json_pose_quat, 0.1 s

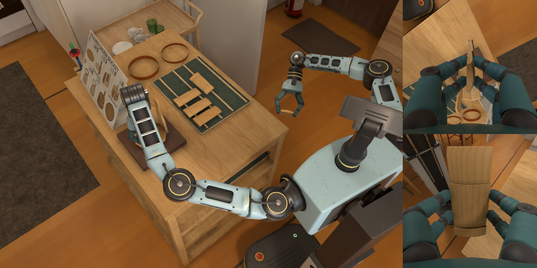R 432 -116 212, -59 59 -54, 71 71 0, 51, tips 19 -33 131, 19 34 131, -19 34 131, -19 -34 131. L 517 467 345, 1 4 -100, 35 93 4, 3, tips 18 10 131, 19 -9 131, -19 -10 131, -19 10 131. Base. Camera -193 563 1328, 52 -23 -82, -47 -88 -5
{"right": {"position": [0.432, -0.116, 0.212], "rotation": [0.441, -0.337, -0.811, -0.183], "gripper": 0.051, "thumb": [0.019, -0.033, 0.131], "index": [0.019, 0.034, 0.131], "middle": [-0.019, 0.034, 0.131], "ring": [-0.019, -0.034, 0.131]}, "left": {"position": [0.517, 0.467, 0.345], "rotation": [0.001, 0.180, 0.983, 0.021], "gripper": 0.003, "thumb": [0.018, 0.010, 0.131], "index": [0.019, -0.009, 0.131], "middle": [-0.019, -0.010, 0.131], "ring": [-0.019, 0.010, 0.131]}, "base": [0.000, 0.000, 0.000]}

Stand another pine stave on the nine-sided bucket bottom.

{"right": {"position": [0.431, -0.117, 0.212], "gripper": 0.036, "thumb": [0.019, -0.030, 0.130], "index": [0.019, 0.029, 0.130], "middle": [-0.019, 0.028, 0.130], "ring": [-0.019, -0.027, 0.130]}, "left": {"position": [0.517, 0.467, 0.346], "rotation": [0.001, 0.180, 0.983, 0.022], "gripper": 0.000, "thumb": [0.018, -0.007, 0.122], "index": [0.020, 0.018, 0.114], "middle": [-0.018, 0.010, 0.121], "ring": [-0.018, -0.011, 0.121]}, "base": [-0.001, 0.053, -0.094]}
